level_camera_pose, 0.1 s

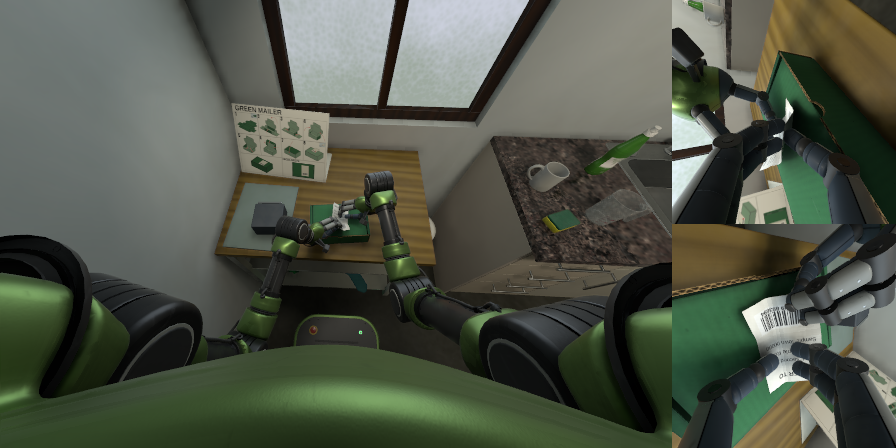R 36 769 447, -66 74 10, -74 -67 11, 13, tips 0 -14 144, 12 16 146, -12 16 146. L 2 761 392, 71 47 53, -38 88 -28, 0, tips 0 8 145, 12 -7 147, -12 -7 146. Base. Camera 864, 0 88 47, 100 0 0
R509692362434574510426433511013t500500500i500500500m500500500 L500690348571547553462588472000t500500500i500500500m500500500 B500500500

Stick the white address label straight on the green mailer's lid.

R509694362434574510426433511016t500497501 L500690348571547553462588472001t500497500i500502499m500501500
